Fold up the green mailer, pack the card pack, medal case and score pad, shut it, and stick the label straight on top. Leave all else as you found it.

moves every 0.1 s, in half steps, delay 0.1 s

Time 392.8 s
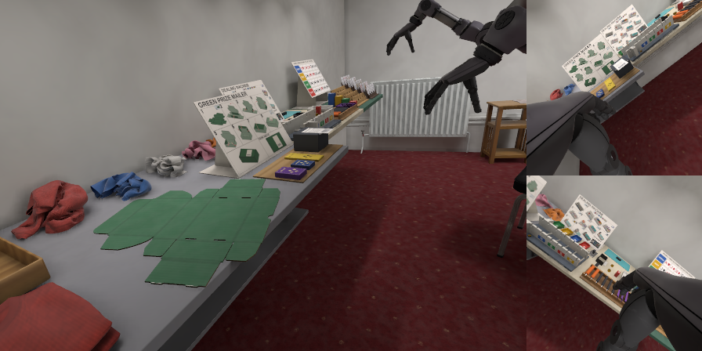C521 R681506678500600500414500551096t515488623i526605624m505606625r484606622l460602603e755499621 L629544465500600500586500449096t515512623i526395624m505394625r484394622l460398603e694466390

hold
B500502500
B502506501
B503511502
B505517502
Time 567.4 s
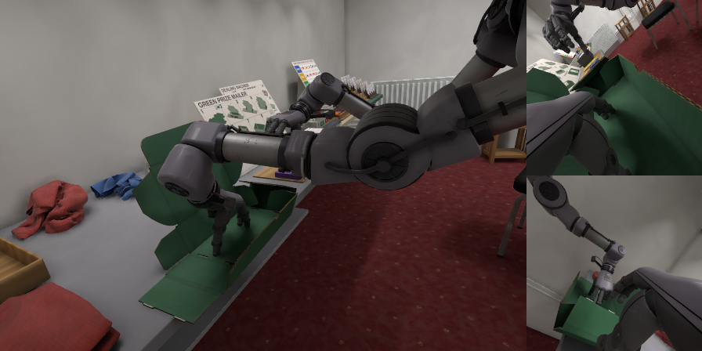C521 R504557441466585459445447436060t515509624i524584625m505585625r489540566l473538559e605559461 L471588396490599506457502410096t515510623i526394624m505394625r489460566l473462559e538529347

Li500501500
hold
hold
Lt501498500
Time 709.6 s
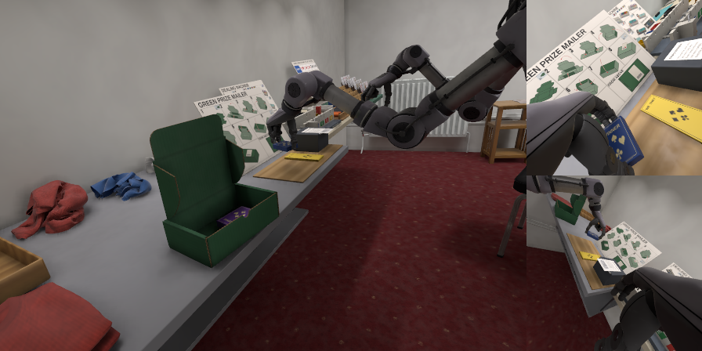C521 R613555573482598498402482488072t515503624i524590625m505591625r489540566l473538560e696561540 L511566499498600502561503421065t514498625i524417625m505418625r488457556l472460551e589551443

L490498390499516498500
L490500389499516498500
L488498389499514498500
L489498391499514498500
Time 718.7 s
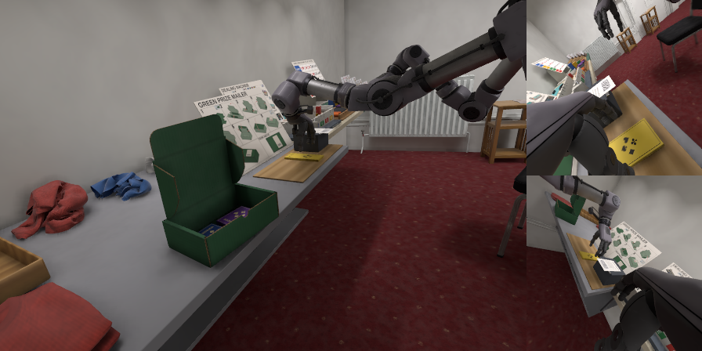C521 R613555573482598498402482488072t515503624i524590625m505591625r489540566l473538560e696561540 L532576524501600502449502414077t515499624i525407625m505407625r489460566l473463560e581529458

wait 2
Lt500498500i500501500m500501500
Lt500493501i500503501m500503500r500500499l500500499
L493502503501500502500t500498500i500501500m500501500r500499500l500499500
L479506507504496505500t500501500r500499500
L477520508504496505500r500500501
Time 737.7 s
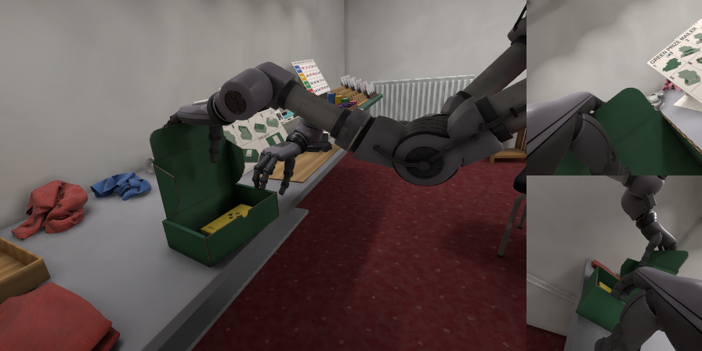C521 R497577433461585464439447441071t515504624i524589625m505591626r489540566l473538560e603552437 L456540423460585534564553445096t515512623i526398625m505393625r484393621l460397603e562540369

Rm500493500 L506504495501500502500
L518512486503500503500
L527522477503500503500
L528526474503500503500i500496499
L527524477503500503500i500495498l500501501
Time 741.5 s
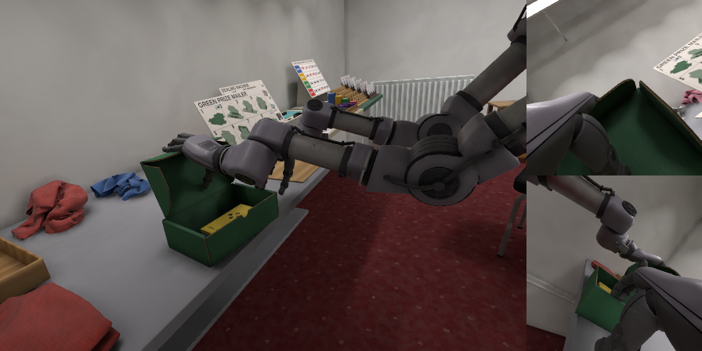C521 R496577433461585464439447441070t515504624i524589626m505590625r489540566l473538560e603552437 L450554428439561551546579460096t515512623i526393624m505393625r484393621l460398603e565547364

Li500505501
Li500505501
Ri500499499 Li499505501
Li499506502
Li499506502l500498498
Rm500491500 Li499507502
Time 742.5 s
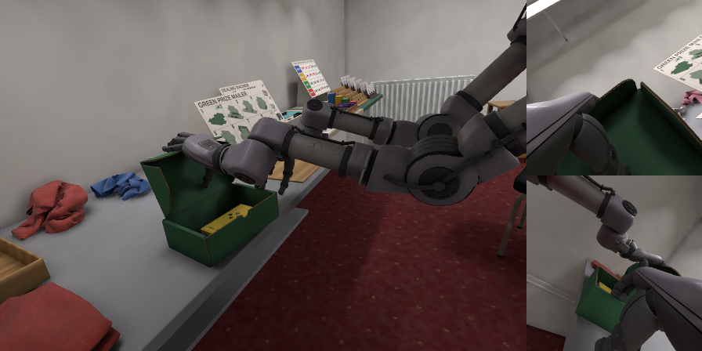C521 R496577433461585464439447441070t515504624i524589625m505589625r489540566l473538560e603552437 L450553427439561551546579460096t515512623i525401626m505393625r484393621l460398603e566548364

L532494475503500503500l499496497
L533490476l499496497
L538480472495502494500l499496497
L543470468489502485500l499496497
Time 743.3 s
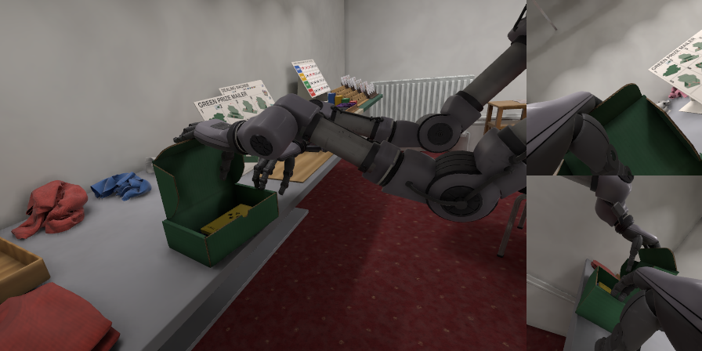C521 R496577433461585464439447441071t515504624i524589626m505590625r489540566l473538560e603552437 L463546416454580540561560448096t515512623i526398626m505393625r484393621l460396602e571553363

L508494488486500482500
hold
hold
Li501495498
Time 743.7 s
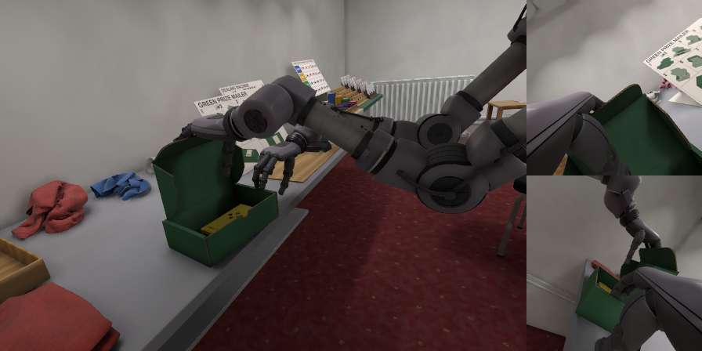C521 R496577433461585464439447441070t515504624i524589626m505590625r489540566l473538560e603552437 L464545415459584536564555446096t515512623i526398626m505393625r484393621l460398603e569551364

Li501494498
Li501493498
Li500496499
L503502501i500501500
Li500502501
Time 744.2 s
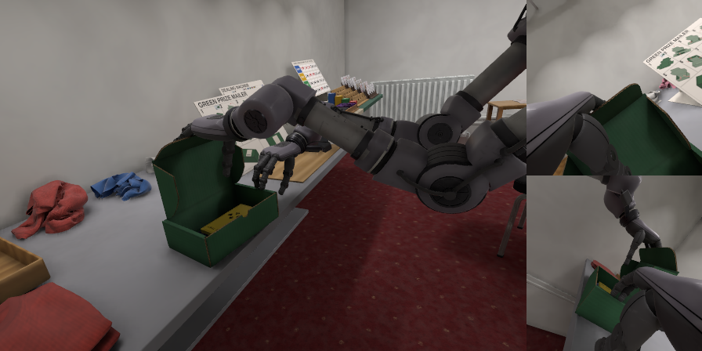C521 R496577433461585464439447441070t515504624i524589626m505590625r489540566l473538560e603552437 L464546415459584536564555446096t515512623i526394624m505393625r484393621l460398603e569551364

hold
hold
L512500492491500489500t500497501i500503500m500504500r500505500l501503502
L524500485482500480500t500496501i499505501m500506500r501506500l501504502
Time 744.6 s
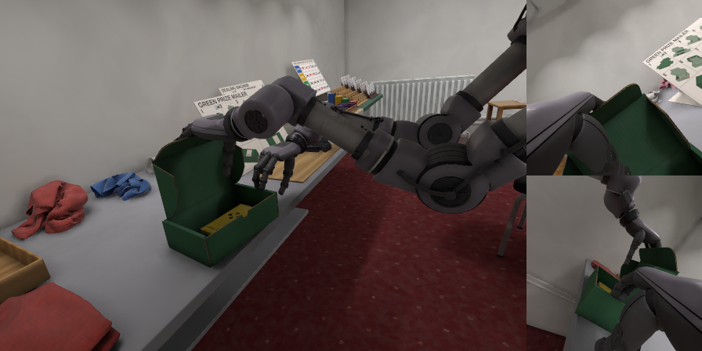C521 R496577433461585464439447441070t515504624i524589626m505590625r489540566l473538560e603552437 L465545414463587532566549443096t515510624i526398625m505396625r484396621l461400604e569550365

Rm500490500 L531496477477500473500t500496501i500501500r501506500l500501500
Ri500500499 L534502474474500470500t500495500i500497499m500505500r500505500l500498499
L534504474473500468500t500495502i500499500m500501501l499496498
L531504477474500470500t500484503i500506502m500503501l500499499
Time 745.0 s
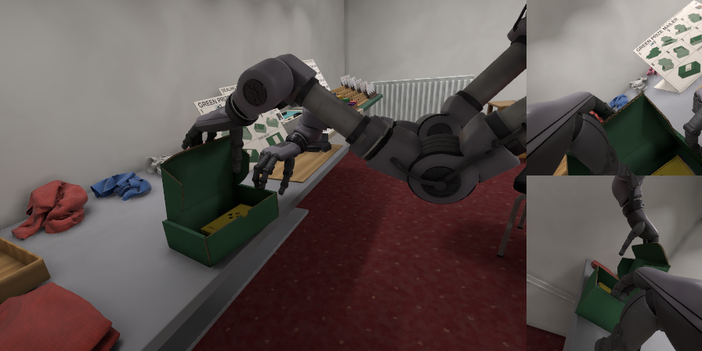C521 R496577433461585464439447441070t515504624i524589625m505589625r489540566l473538560e603552437 L472545409479596518573528438091t515505625i526397625m505401625r485402621l460398603e566546367

L528504479474500470500t501473503i499514503m500506501l500501500
Ri500500501 L525506482474500470500t501469501i499517503m500508500r500505501
L523508483474500470500t501475499i499514502m500507500l500501501
L519510485476500471500t501487497i499512501m500506499r500505501l502507504
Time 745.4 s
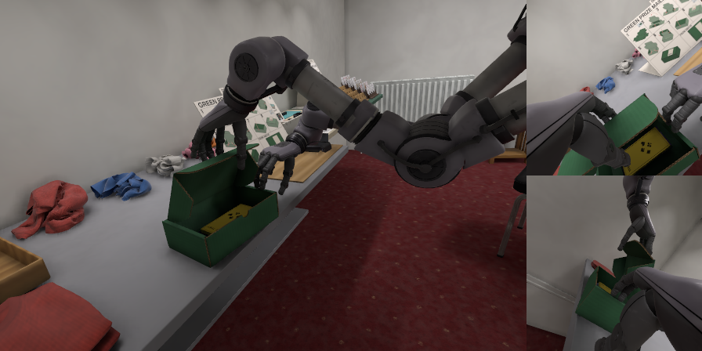C521 R496577433461585464439447441071t515504624i524590625m505589625r489540566l473538560e603552437 L478546404502600498576498435059t516478627i525404627m505405626r485406622l461399604e562539370

L518512486476500471500t500499499i499511501m500505500l500501501
L515514489478502475500t500510500i500506501m500503500r500501500
L510512493483502481500t499514500i500501500m500499500l500501500
L506508495491500489500t499513499i500498499m500497500r500499499l500501500
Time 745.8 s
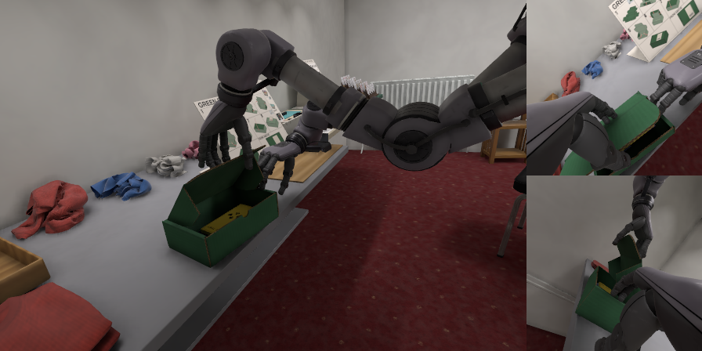C521 R496577433461585464439447441071t515504624i524590626m505590625r489540566l473538560e603552437 L481548402517598486574478436070t515490627i525405627m505406625r485408622l461403606e558533371

L504504498495500494500i500499499l500499499
Lt500505499m500499500l501505502
Lt500510498i500499499m500498500r500495500l501503502
Ri500499500
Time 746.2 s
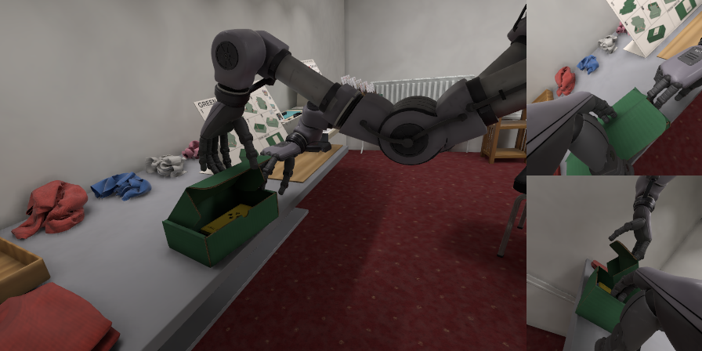C521 R496577433461585464439447441071t515504624i524590626m505590625r489540566l473538560e603552437 L481548401519597484574476437080t515498625i525403626m505403625r485406621l462406607e557531372

Lm500498500l500499500
Ll500498499
R502500499500500500500
Rm500490500
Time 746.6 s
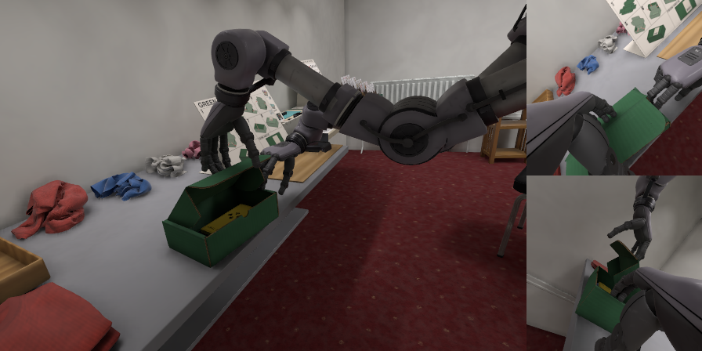C521 R496576433460584463440446442068t515504624i524589626m505586626r489540566l473538560e603552438 L481548401519597484574476437087t515504624i525402625m505402625r485402622l462406607e557531372

hold
Rm500495500
hold
Rm500496499
R505512502502500495500m500497499
R508520503503500492500m500498499 L502504499
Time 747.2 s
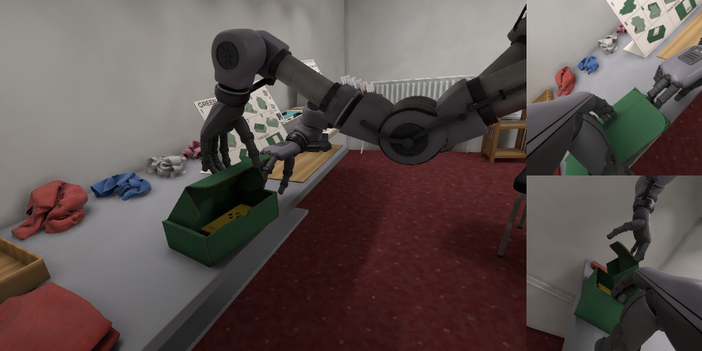C521 R496576433460584463439446441068t515504624i524589626m505586626r489540566l473538560e603552437 L481548401519597484574476437088t515504624i525402625m505401625r485402622l462406607e557531372

R508522503
L501504497m500501500
Ri500499500m500494501
Li500501501
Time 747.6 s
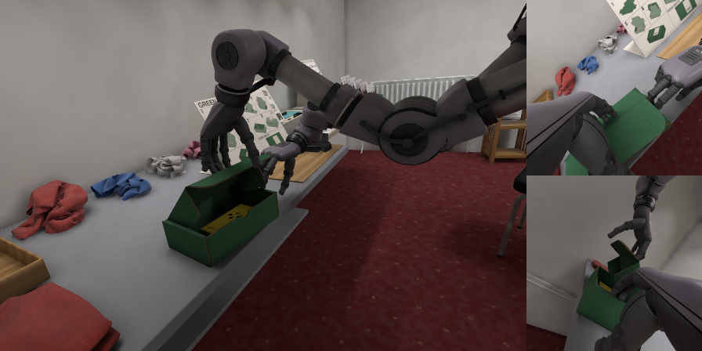C521 R497577433461585464439447441071t515504624i524590625m505591624r489540566l473538560e603552438 L481548401518597485573476437087t515504624i525402625m505402625r485402622l462406607e557531372

L502502499t500498501i500502501r500501500l500502501
L500504500t500494500i500501500r500504500l501504502
Rm500493502 L497506503t500491500i500499500r501508500l502507502
Ri500497500m500492502 L495506504t500489500r501510500l502509501
L495506504t500489500r501511500
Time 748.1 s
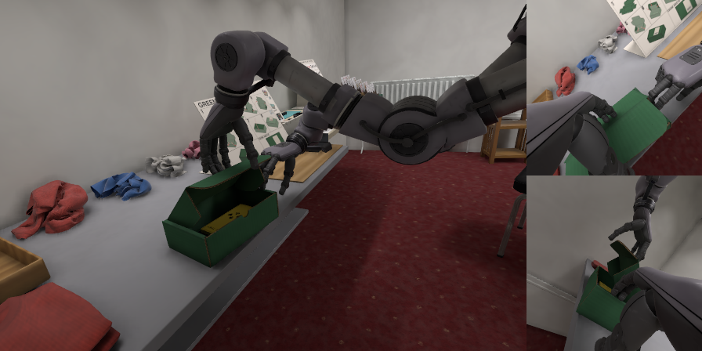C521 R497577434461585464439447441072t515504624i524590625m505591625r489540566l473538560e603553438 L480549402519597484573476437079t515496624i525401626m505402625r485410622l464414609e556531372

L497506503501500502500t500497500i500502500m500501500r500498500l499496499
L497508503502500504500t501493500i500505500m500502500r500496500l498492499
Ri500498500m500492501 L497510503504500505500
Rm500491501 L497510503507500506500t500491500m500502500r500499500
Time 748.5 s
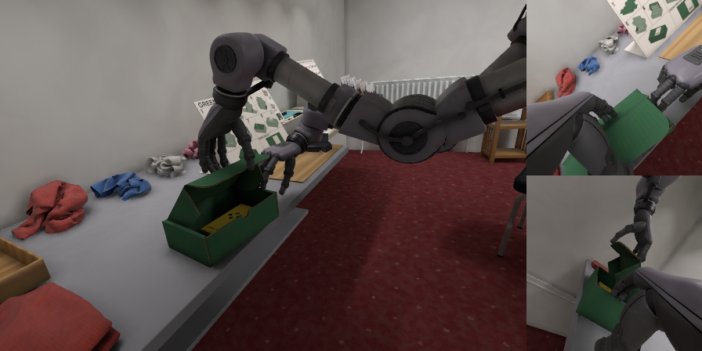C521 R497577434461584463439446441071t515504624i524589625m505591625r489540566l473538560e603553438 L479549403516598485574478436079t515497624i525403625m505403625r485408622l463409608e557531372

L500512500509500511500i500502501r500501500
L504514498510500513500
L505514498513500514500
Rm500490500 L505514498513500514500
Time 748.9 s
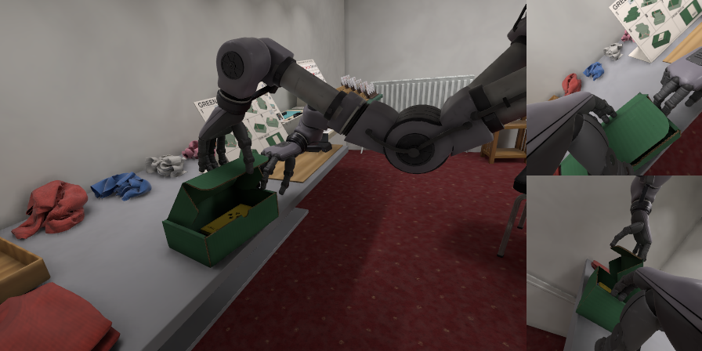C521 R497577434461584463439446441071t515504624i524589625m505591626r489540566l473538560e603553438 L478551404507599493575490435077t515496624i525403626m505404625r485408621l463408608e561538370

L505518498514500518500
Ri500499501 L505522498519500522500
L504526498521500523500t501491500i500505500m500503500r500502500l500502501
L504526498521500523500t501491500m500504500
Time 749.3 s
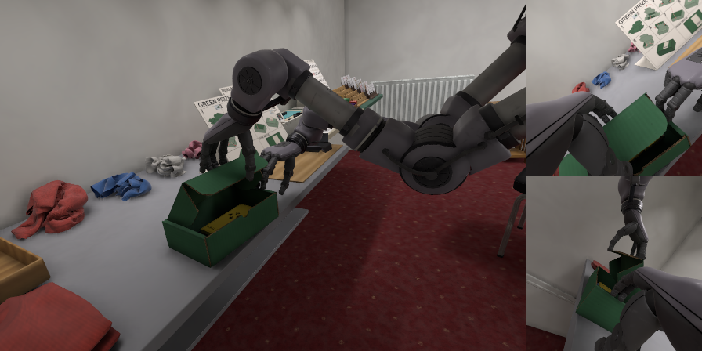C521 R497577433461584463439446441070t515504624i524589626m505590625r489540566l473538560e603553438 L478553404493600506576509435074t514493624i525404626m505404625r485408621l463408608e568548367

L500524500521500521500t501490500i500506500m500504500r500503500
Rm500490500 L498524501517500519500t501488500i500506501m500504501r500503500l500502501
Ri500499500 L498526501514500518500t501487499i500507500m500504500r500504500l500502500
L499528503514500518500t501486499i500507500m500505500
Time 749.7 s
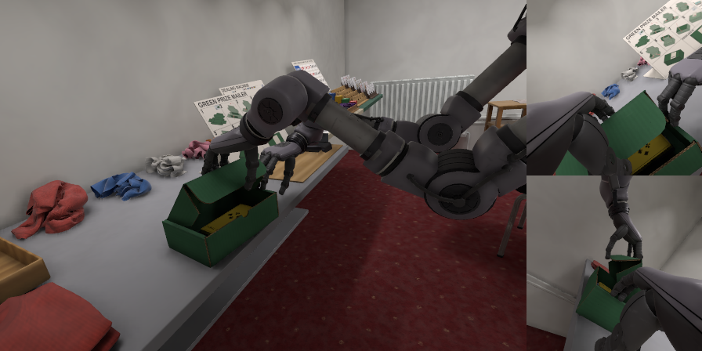C521 R497577433461584463439446441070t515504624i524589626m505590625r489540566l473538560e603553438 L477557404477595519572530438067t515490624i525408626m505408625r485411621l463412609e575556362

L501522502511500510500t501486499i500508500m500505500r500504501l500501500
L501516502t501484498i500509500m500506500r500505501l500502500
Rm500489500 L500510500500500500500t501483498i500509500m500506500l501503500
Lt501482497i500510500m500507500r500504500
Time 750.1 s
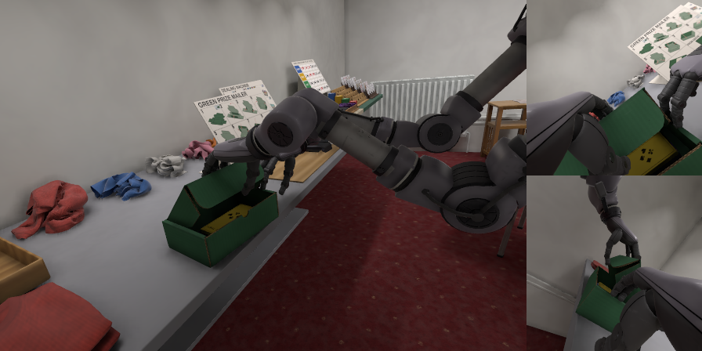C521 R497577433461584463439446441070t515504624i524589626m505590625r489540566l473538560e603553438 L477559405470592526570540440061t515487624i524410625m505411625r486412622l464414609e578558360

Ri500500499 Lt501481497i500511500m500507500r500504500l500502500
Lt501480497i500512500m500507500r500505500
hold
L504510498t501479496i500512500m500508500r500505500
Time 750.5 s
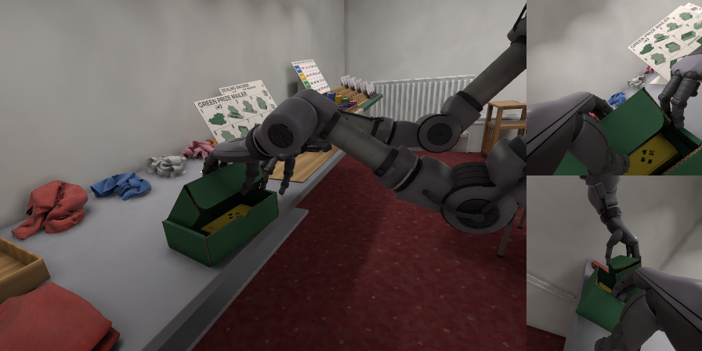C521 R497577433461584463439446441070t515504624i524589625m505590625r489540566l473538560e603553438 L477559405469592526569540440047t515477623i524415625m505415625r486416622l464417609e578559360

Lt501488498i500511500m500507500l501504500
Lt500496500i500507500m500505500r500502500l501506500
Ri500500501 Lt499502501i500503500m500503500r500501500
Li501502500r500501500
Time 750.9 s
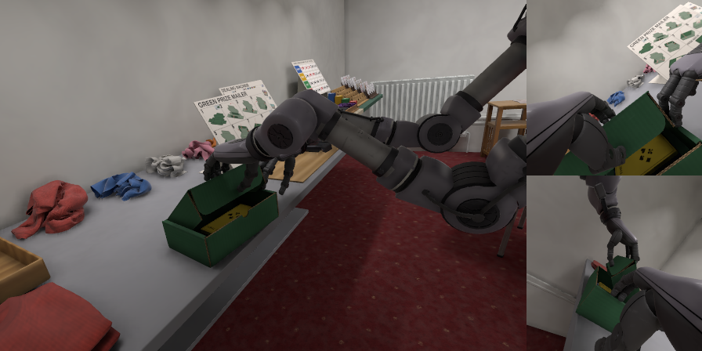C521 R497577433461584463439446441071t515504624i524589625m505590625r489540566l473538560e603553438 L477559405470592526570539440042t515475624i524418625m505418625r486419622l465422609e578559360

L502504499i501502500r500501500
Rm500488500 Lt500497500i501504500m500503500l500501500
Li501504500
L502506499i501504500m500504500r500501500l500501500
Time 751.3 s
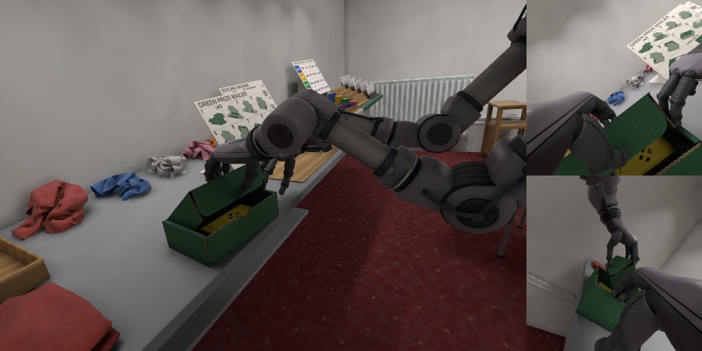C521 R497577433461584463439446441071t515504624i524589626m505590625r489540566l473538560e603553438 L477560405470592525570539440043t514477624i524419625m505419625r486419622l466423609e578558361

L500510500503500503500i501503500l500501500
L499516498508500507500t500498500i501502500m500501500
L501518497509500509500
L503520497506500508500t499499500i501500500
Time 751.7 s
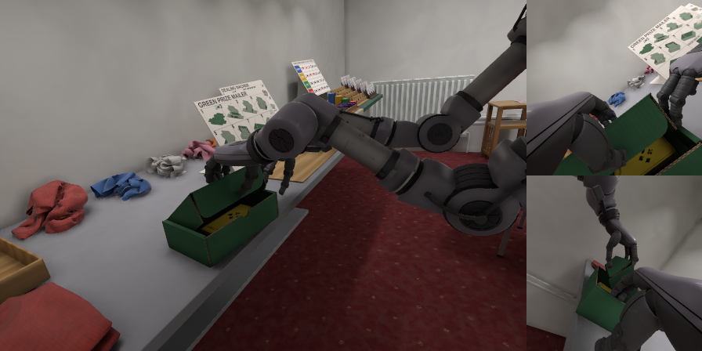C521 R497577433461584463439446441071t515504624i524589626m505590625r489540566l473538560e603553438 L477561405467590528568543441042t515478624i523420625m505421625r486420622l466424609e580560359

L505520496505500506500i500499500
L506520495t499500500
Ri500500499 L508520494500500500500
L508520494496500495500
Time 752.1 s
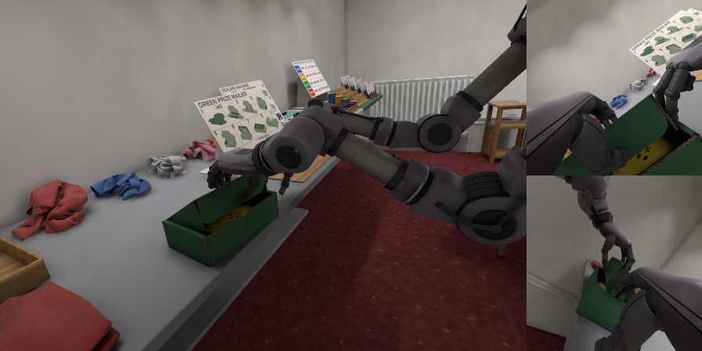C521 R497577433461584463439446441071t515504624i524589626m505590625r489540566l473538560e603553438 L477564404464588531567547443045t514479625i524419625m505420625r486420622l466424609e583563357

Rm500487499 L508518494492500493500t500498500
L506516495492500493500t500494499
Lt501489498i500503500m500503500r500501500
Ri500500501 Li500503500
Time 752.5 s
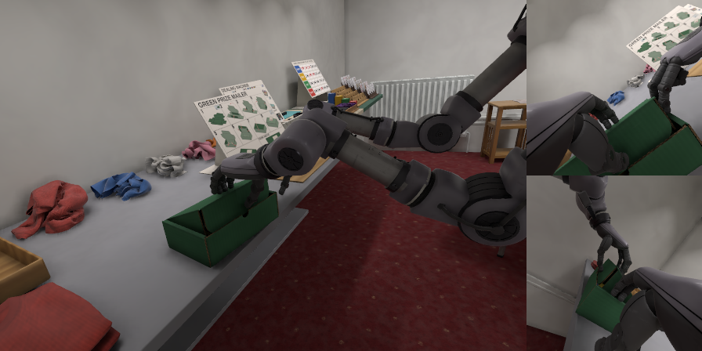C521 R497577433461584463439446441070t515504624i524589625m505589625r489540566l473538560e603553438 L479567403467590528569543441048t514481625i524418625m505418625r486420622l466424609e583563357

Rm500488500 Li500503500
Lt500491499i500503500r500501500
Lt500492499i500503500
Lt500493499i500503500
